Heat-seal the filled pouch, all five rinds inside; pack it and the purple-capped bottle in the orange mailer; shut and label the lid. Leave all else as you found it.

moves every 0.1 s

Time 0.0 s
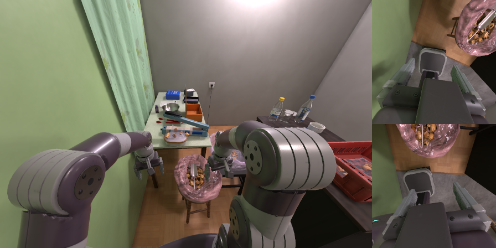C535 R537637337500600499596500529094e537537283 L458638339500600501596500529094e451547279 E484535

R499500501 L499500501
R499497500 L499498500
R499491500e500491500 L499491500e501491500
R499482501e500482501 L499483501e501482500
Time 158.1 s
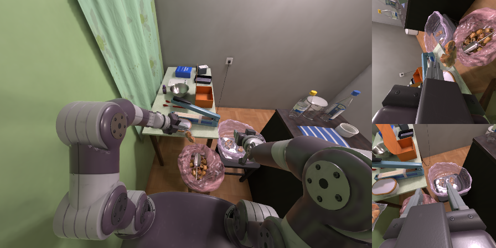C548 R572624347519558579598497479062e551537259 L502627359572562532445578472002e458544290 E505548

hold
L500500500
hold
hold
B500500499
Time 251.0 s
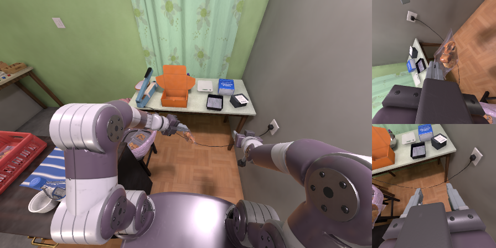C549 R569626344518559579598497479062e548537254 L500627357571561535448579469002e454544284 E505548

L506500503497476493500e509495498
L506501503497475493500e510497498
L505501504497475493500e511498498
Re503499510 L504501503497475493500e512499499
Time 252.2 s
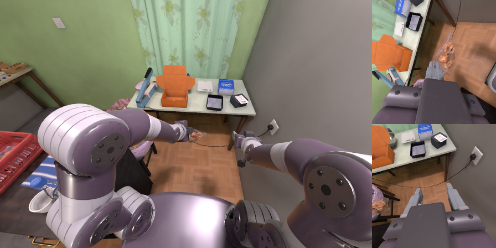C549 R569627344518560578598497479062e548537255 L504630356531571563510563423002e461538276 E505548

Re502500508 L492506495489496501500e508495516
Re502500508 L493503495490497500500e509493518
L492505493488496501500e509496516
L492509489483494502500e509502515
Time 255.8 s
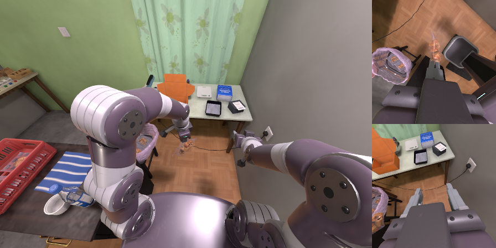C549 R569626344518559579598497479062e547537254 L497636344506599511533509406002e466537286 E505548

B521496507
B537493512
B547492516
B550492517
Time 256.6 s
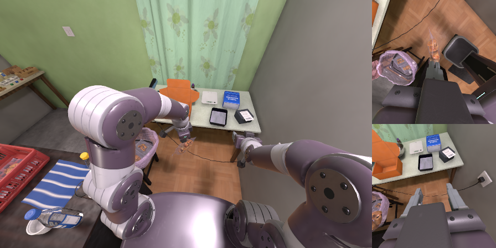C549 R568627342518560578598497479062e547537252 L496636342506599511533508406002e465537283 E505548

B500500500
B501500501
B503499501
B505499501
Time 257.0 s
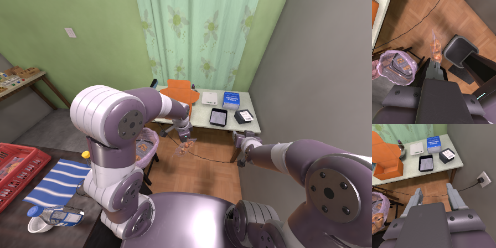C548 R569626344519558579598497479062e548537255 L497636344506599511533509406002e466537287 E505548

B506499502
B507499502
B507499503
B508498503
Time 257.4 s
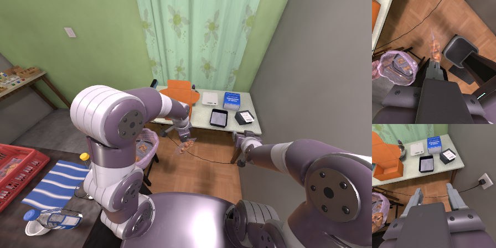C549 R569626344518559579598497479062e547537254 L497636344506599511533509406002e466537286 E505548

B509498503
B510498503
B510499503
B510498503
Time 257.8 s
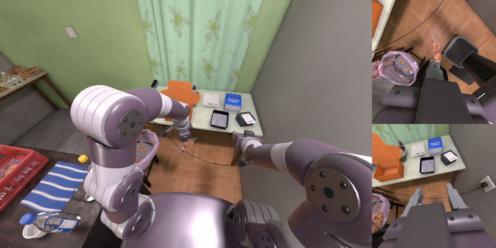C549 R569626344518559579598497479062e547537254 L497636344506599511533508406002e466537286 E505548

B510498504
B510498504
B510498504
B510498504
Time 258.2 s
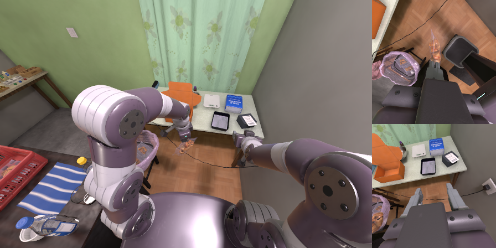C548 R570626345519559579598497479062e549537256 L498636345506599511533509406002e468537288 E505548

R500501501 B510498505
R501501501 B510498504
B510498504
R502500501 B510498503
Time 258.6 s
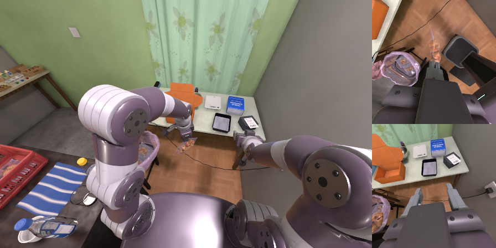C548 R571626347519559579598497479062e552537260 L500636346506599511533509406002e471538291 E505548

B511498502
B510498502
B509499503
B508499503
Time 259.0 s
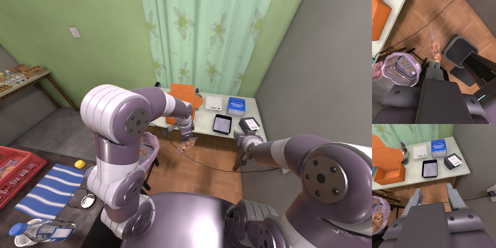C548 R572626347519559579598497479062e551537260 L500636347506599511533508406002e471538291 E505548

B507499502
B506499501
B505499501
B504499501
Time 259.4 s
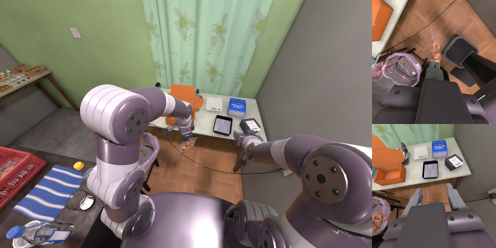C548 R572626347519559579598497479062e552537260 L500636347506599511533508406002e471538291 E505548

B503499501
hold
hold
hold
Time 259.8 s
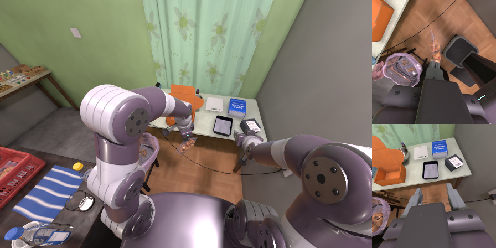C548 R572626347519559579598497479062e552537260 L500636347506599511533508406002e471538291 E505548

hold
B501500501
hold
B502500501
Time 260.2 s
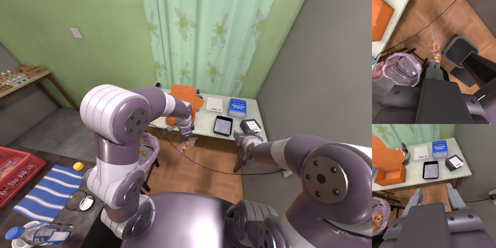C548 R572626347519559579598497479062e552537261 L500636347506599511533509406002e471538291 E505548

B502500501
B503499501
B503499501
B503499501
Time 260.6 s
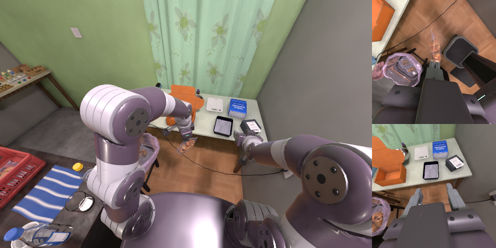C548 R572626347519559579598497479062e552537261 L500636347506599511533509406002e471538291 E505548

B503500501
B504500501
B504499501
B504499501
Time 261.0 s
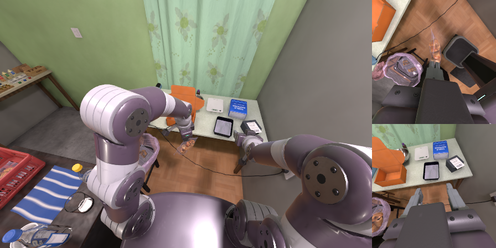C548 R572626347519559579598497479062e552537261 L500636347506599511533509406002e471538291 E505548

B505499501
B505499502
B505499502
B505499502
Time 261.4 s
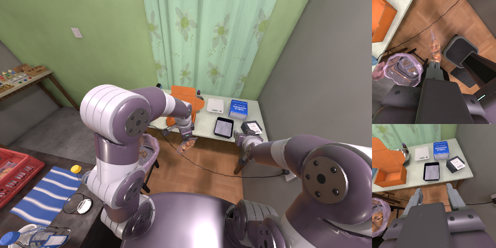C548 R572626347519559579598497479062e552537260 L500636347506599511533508406002e471538291 E505548

B505499502
B505499502
B505499501
B506499501
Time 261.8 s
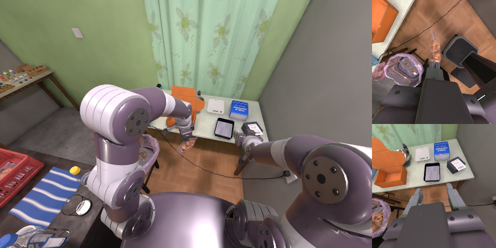C548 R572626347519559579598497479062e552537261 L500636347506599511533508406002e471538291 E505548

B506499502
B506499502
B505499502
B505499502
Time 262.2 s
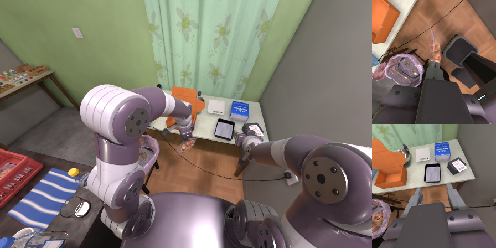C548 R572626347519559579598497479062e552537260 L500636347506599511533508406002e471538291 E505548

B506499502
B506499502
B505499502
B505499502
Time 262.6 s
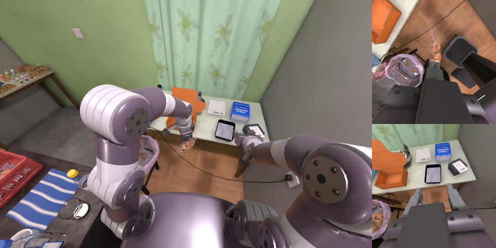C548 R572626347519559579598497479062e552537260 L500636347506599511533508406002e471538291 E505548

B505499501
B505499501
B505499502
B505499502
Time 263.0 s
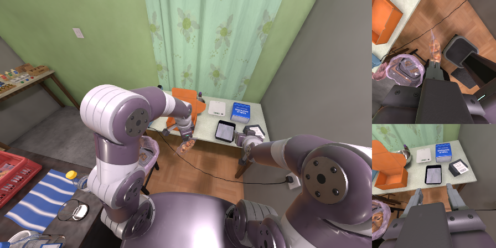C548 R572626347519559579598497479062e552537261 L500636347506599511533509406002e471538291 E505548

B504499502
B504500501
B504500501
B503499501
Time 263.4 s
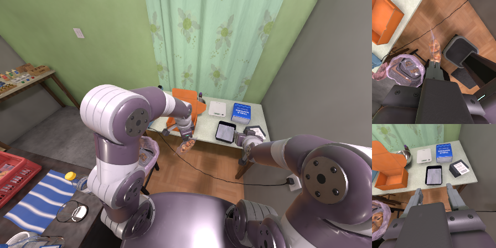C548 R572626347519559579598497479062e552537261 L500636347506599511533509406002e471538291 E505548

B503499501
B503499501
hold
B502500501
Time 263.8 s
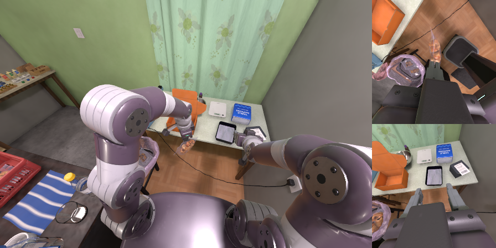C548 R572626347519559579598497479062e552537261 L500636347506599511533509406002e471538291 E505548

hold
B502500500
hold
hold
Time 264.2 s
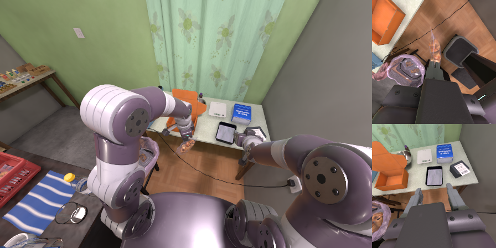C548 R572626347519559579598497479062e552537260 L500636347506599511533508406002e471538291 E505548

B501499501
B510498504
B526495509
B541493514
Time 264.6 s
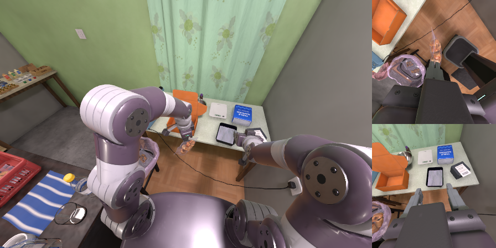C548 R572625348519558579598497479062e552537263 L500635348506599512533509406002e471538294 E505548

B550492516
B549492516
B542492514
B528495510
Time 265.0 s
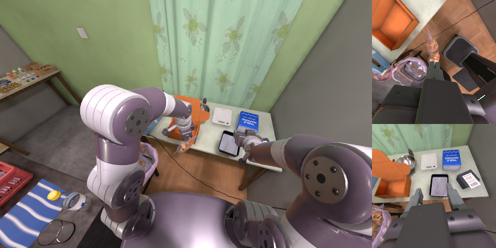C549 R572627346519559578598497479062e551537258 L500637346506599510533508406002e470538289 E505548

hold
B502500501
hold
B502499501
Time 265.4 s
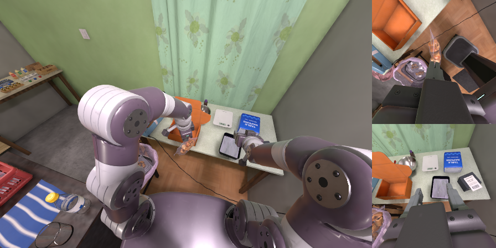C548 R572625347519558579598497479062e552537261 L500636346506599511533509406002e471538292 E505548

B504499501
B506499501
B506499502
B507499502
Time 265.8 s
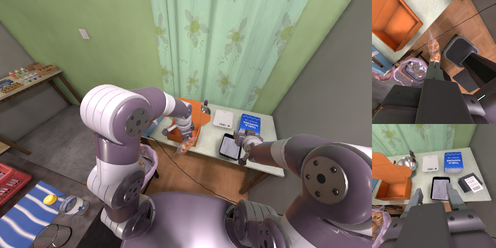C548 R572626347519559579598497479062e551537260 L500636347506599511533508406002e471538291 E505548

B507499503
B508498503
B509498503
B510498503
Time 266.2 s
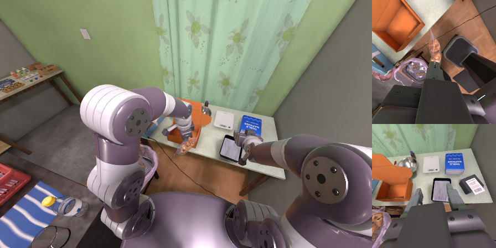C548 R572626347519559579598497479062e552537261 L500636347506599511533509406002e471538291 E505548

B510498503
B510498503
B511498504
B511498504
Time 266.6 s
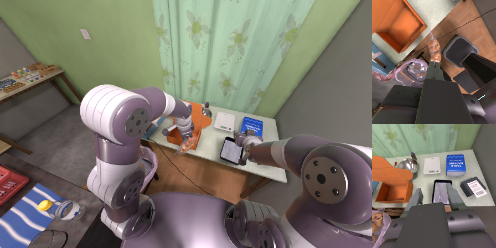C548 R572626347519559579598497479062e552537261 L500636347506599511533509406002e471538291 E505548

B511498504
B511498503
B511498504
B511498504
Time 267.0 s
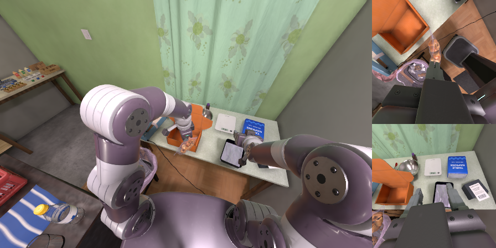C548 R572626347519559579598497479062e552537260 L500636347506599511533508406002e471538291 E505548

B510498503
B510499503
B509499503
B509498503
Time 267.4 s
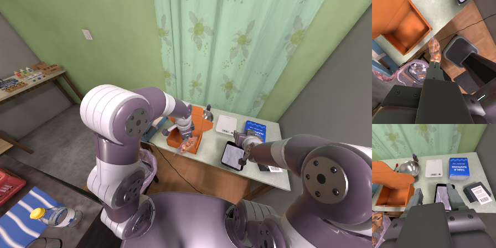C548 R572626347519559579598497479062e551537260 L500636347506599511533508406002e471538291 E505548

B508498503
B507499503
B506499502
B505499501
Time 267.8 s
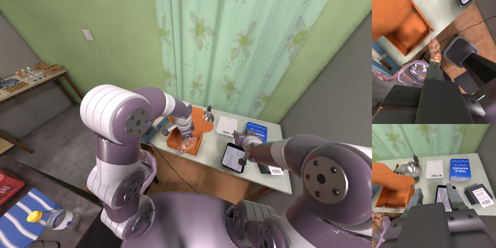C548 R572626347519559579598497479062e552537260 L500636347506599511533508406002e471538291 E505548

B505499501
B504499501
hold
hold
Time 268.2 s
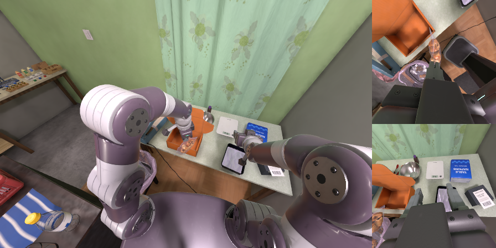C548 R572626347519559579598497479062e552537260 L500636347506599511533508406002e471538291 E505548

B501500501
R499499498
hold
hold
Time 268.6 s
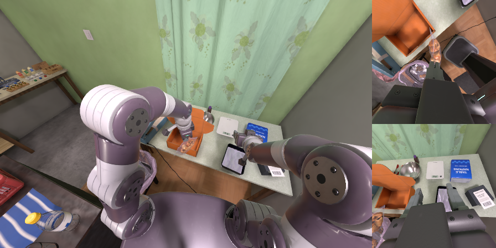C548 R572626347519559579598497479062e552537260 L500636347506599511533508406002e471538291 E505548

B501500500
B502500501
B503500501
B503499501
